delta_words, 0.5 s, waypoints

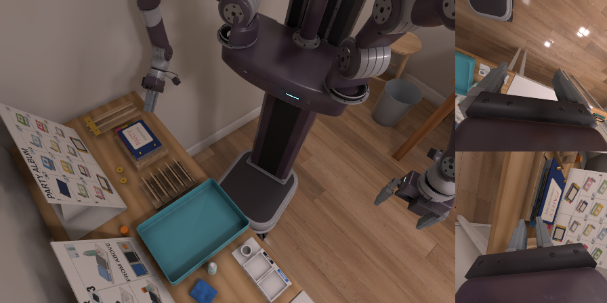R -260 893 776, -23 66 -71, -16 -75 -65, 22. L 455 655 273, 0 100 0, 82 0 -57, 94. Base. Camera 1765, 5 83 55, 100 -6 0

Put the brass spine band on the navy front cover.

R right 1 up 5 away 17 tipaway 24 cw 7 tipright 9 open 4 L right 0 tipaway 0 B500500500
